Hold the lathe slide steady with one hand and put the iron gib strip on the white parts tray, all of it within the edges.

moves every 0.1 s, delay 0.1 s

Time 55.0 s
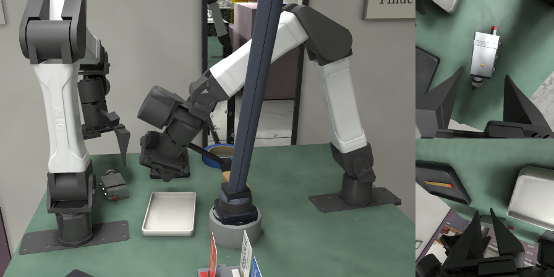C522 R477607460451577540509550414020 L443602458511596476410500457075

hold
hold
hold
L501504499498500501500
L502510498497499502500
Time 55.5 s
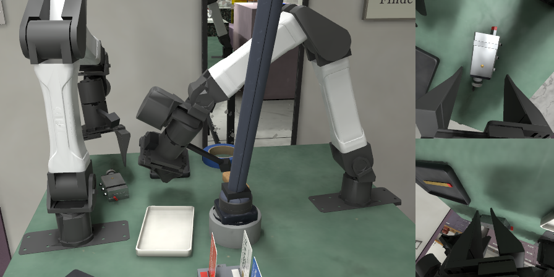C522 R477607460451577540509550414020 L443602458511597476410500457075

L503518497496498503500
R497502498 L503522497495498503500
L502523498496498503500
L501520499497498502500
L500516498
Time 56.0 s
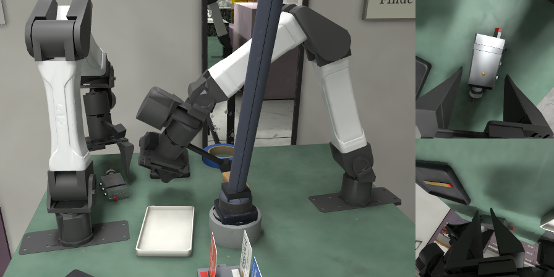C522 R477607460451577540509550414020 L444610458508595471411494455075

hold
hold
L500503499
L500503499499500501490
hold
